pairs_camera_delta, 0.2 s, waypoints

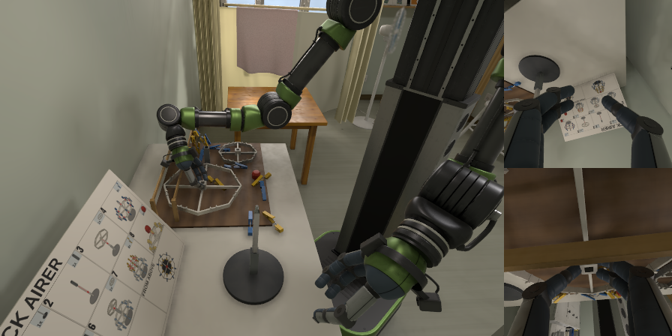R -173 48 957, 39 74 55, -3 -59 81, 19, tips 0 -17 145, 12 19 146, -12 19 146. L 112 198 422, -61 62 49, -38 32 -87, 40, tips 0 29 146, 12 -28 146, -12 -28 146. Base. Camera 662, 3 -81 -58

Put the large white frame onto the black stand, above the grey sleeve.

R: position x=+25 y=-7 z=-4 rotation rx=+0.1 ry=+0.1 rz=-0.2 grip=-15 thumb thumb_x=+0 thumb_y=+14 thumb_z=-5 index index_x=+0 index_y=-12 index_z=-4 middle middle_x=+0 middle_y=-9 middle_z=-2 | L: position x=+0 y=+0 z=+0 grip=+1 thumb thumb_x=+0 thumb_y=+0 thumb_z=-1 index index_x=+0 index_y=+0 index_z=+0 middle middle_x=+0 middle_y=+0 middle_z=+0 | base forward=+0 left=+0 turn_left=+0.0
